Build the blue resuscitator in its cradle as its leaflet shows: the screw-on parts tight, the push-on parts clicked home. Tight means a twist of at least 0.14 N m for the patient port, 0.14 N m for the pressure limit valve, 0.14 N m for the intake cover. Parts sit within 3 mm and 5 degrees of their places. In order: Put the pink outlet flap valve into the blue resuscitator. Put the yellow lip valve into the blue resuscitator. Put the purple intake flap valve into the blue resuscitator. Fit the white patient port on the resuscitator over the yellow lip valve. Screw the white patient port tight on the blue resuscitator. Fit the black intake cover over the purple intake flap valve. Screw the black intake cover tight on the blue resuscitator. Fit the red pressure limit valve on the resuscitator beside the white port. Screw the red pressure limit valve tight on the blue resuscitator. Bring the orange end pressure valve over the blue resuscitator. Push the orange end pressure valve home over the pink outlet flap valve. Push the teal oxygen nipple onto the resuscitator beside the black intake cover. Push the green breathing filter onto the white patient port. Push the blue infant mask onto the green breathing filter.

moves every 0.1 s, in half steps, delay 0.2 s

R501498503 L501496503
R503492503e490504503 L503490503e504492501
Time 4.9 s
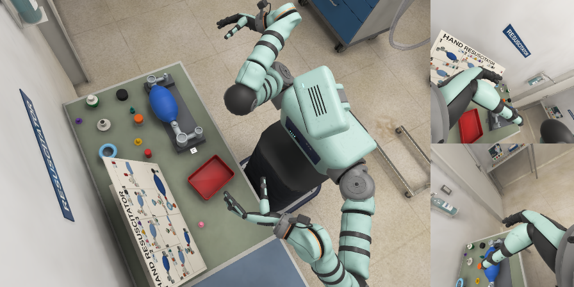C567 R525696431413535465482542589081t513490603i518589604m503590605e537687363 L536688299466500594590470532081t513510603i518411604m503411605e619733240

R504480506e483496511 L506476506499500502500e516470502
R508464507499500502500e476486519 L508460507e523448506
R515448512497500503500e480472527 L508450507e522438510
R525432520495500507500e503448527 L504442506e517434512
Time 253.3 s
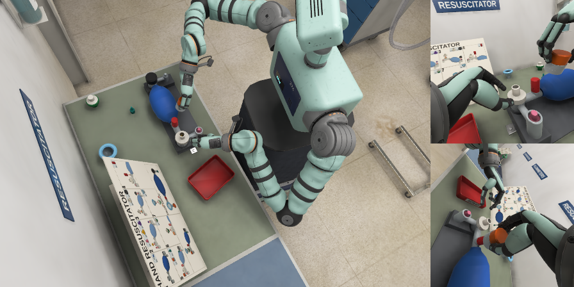C567 R494744390475595483502483401028t513518604i520559605m506559605e508729489 L505756361450574545585532542013t513478605i513443605m506463562e588762296

R534514463511484487500 L481498465458524504500
R530512470511488487500 L486494463459526502500
R524510475511490487500 L491490461459526502500e488418449
R521508478510492489500 L499484461462524499500
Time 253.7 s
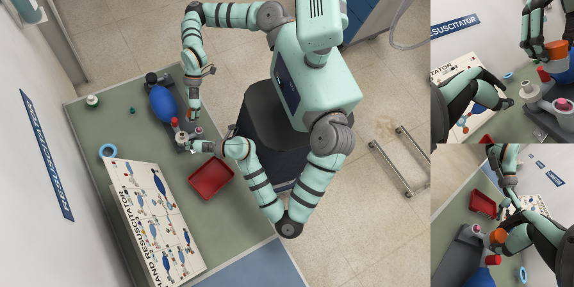C567 R503748381486598489515491402028t513518604i520559605m505559605e503728478 L500757354453584527588545514013t513478605i513443605m506463562e583749285

R517508483510494489500 L506482464467520497500
R514508486510496491500 L511480468471518498500
R512508490507496492500 L516480472473514497500
R508510494506498494500 L518484474480510497500
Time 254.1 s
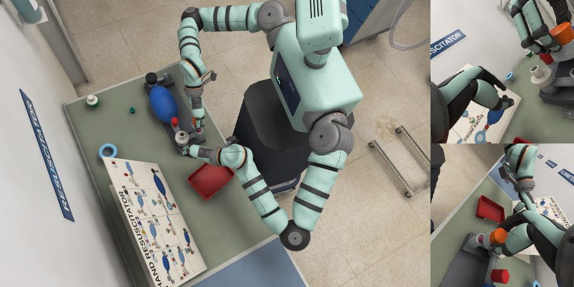C567 R508752376497600498521498402028t513518604i520559605m505559605e500727469 L500755343457590508588544482013t513478605i513443605m506463562e583729274

R505508498 L516488480484508496500
R502504501 L510492491
hold
L502496501
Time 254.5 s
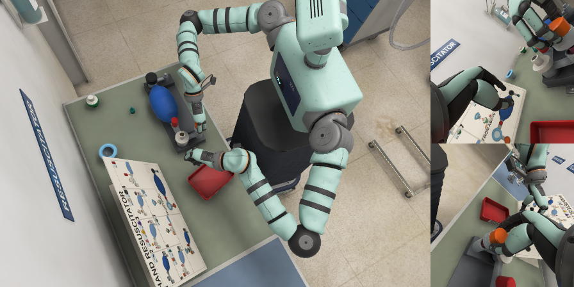C567 R509754374500600502522501402028t513518604i520559605m505559605e500727467 L503752338458591499587539470013t513478605i513443605m506463562e585722271

hold
hold
hold
hold
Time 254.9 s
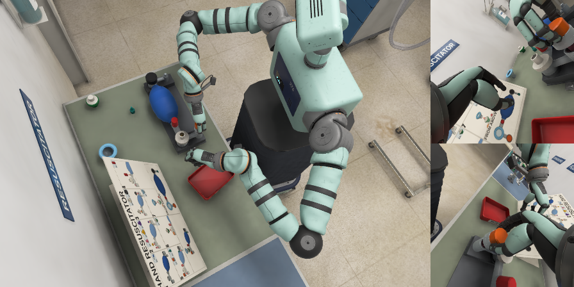C567 R509754374500600501522501402028t513518604i520559605m505559605e500727467 L503752337459591499587539469013t513478605i513443605m506463562e585721270

hold
L501498503
R501498504
L503498503
hold
L501496503
hold
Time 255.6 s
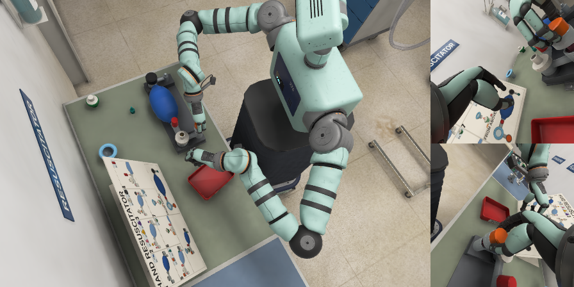C567 R509754375500600501522501402028t513518604i520559605m505559605e500727467 L503752338459591499587539469013t513478605i513443605m506463562e585721271

R502498501
R502504501500498500500
R502512501
R502514501
R501514503
R501514503500500500500
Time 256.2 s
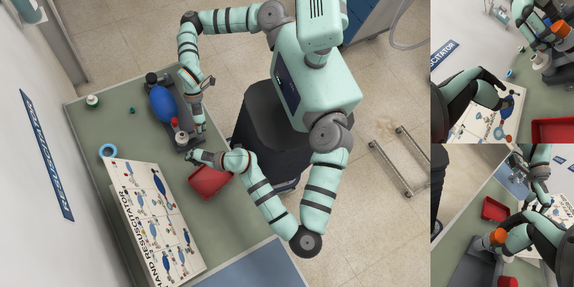C567 R509756375500600501523501403028t513518604i520559605m505559605e500728467 L503752338459591499587539469013t513478605i513443605m506463562e585721271

R502512501
R502512501
R502512501
R502510501
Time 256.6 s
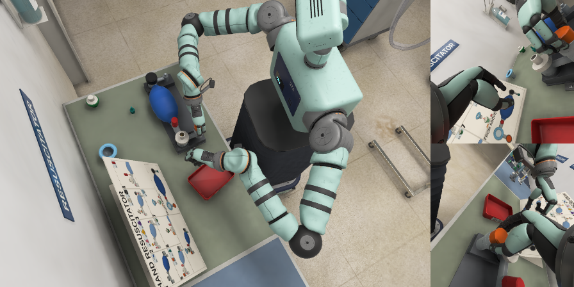C567 R509760375501600502523501403028t513518604i520559605m505559605e501731467 L503752338459591499587539469013t513478605i513443605m506463562e585721271

hold
hold
R501512503t500518495m500493498e507516498
R501518503
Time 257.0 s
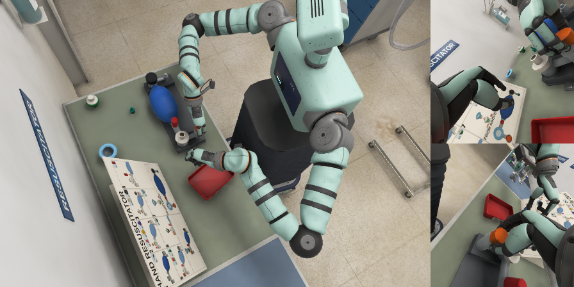C567 R509761375501600501523501403028t513518604i520559605m505559605e502731467 L503752338459591499587539469013t513478605i513443605m506463562e585721271

R501520503
R499524502t501516496i499491498m500492498
R499526502
R499522502
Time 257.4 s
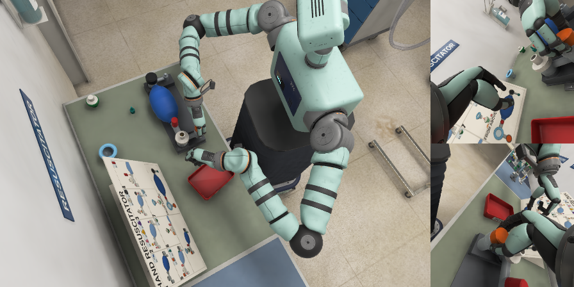C567 R509761375500600501523501403028t513518604i520559605m505559604e503733467 L503752338459591499587539469013t513478605i513443605m506463562e585721271

R499522504
R499522504
hold
hold
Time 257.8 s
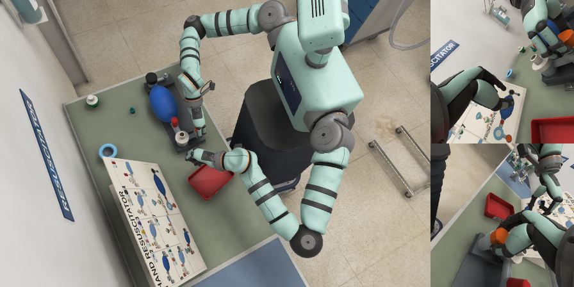C567 R509763375501600501523501403028t512517604i520558605m506558604e503734467 L503752338459591499587539469013t513478605i513443605m506463562e585721271

R499514504503502499500t501509499i500496499m500496499
R501506504503504499500t500501500i500499500m500499500
R501506503t500499500i500501500m500501500
R501506503t500498500i500502500m500502500
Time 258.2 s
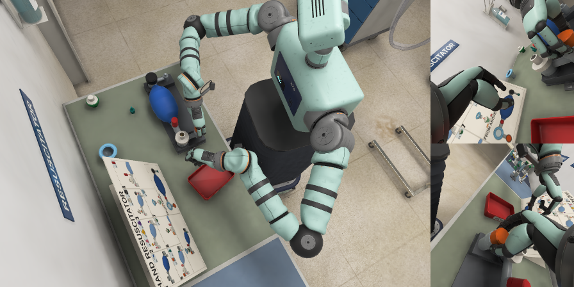C567 R509762375501600502522501402029t512517604i520558605m506558604e503733467 L503752338459591499587539469013t513478605i513443605m506463562e585721271

R501504504t500498500i500502500m500503500
R501496503t500498500i500502500m500503500
R501482503t500493500i499509500m500509500
R501468503t500494500i499510500m500508501
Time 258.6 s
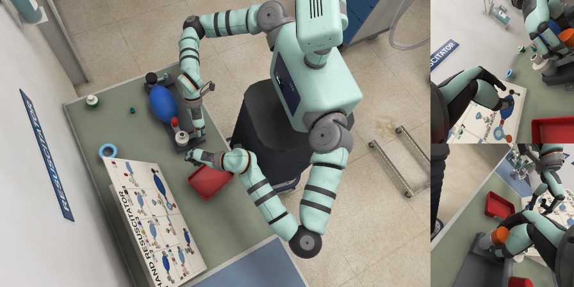C567 R509763375501600502521502402035t512514604i521561605m506561604e503734467 L503752338459591499587539469013t513478605i513443605m506463562e585721271

R502458501t501496501i500507500
R501454503497500501500
R491462507491502507500
R478474513483506517500
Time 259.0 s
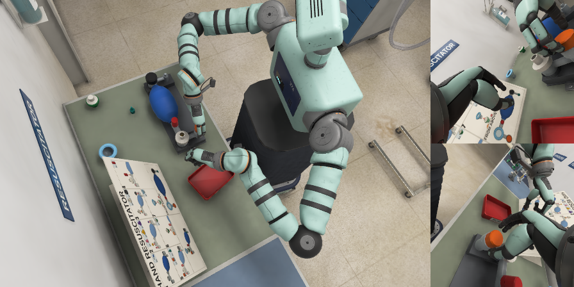C567 R509757375501600502521501402049t512508604i520570605m506569605e501730467 L503752338459591499587539469013t513478605i513443605m506463562e585721271

R462482523474512525500
R446486532471516528500e536542560
R428488540471522528500
R414492544475530523500
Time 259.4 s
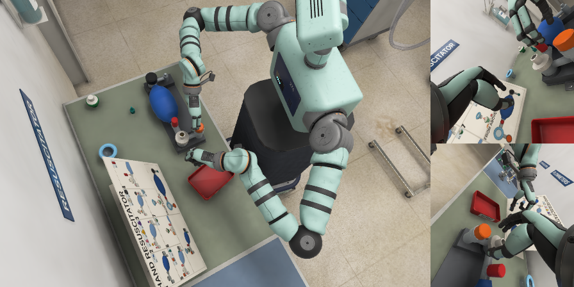C567 R500751379484597485514487402049t513508605i520570605m506569605e505732477 L503752338459591499587539469013t513478605i513443605m506463562e585721271

R407498545482536515500
R403504546487538508500
R401512545490538503500
R403518546494540498500 L502498501
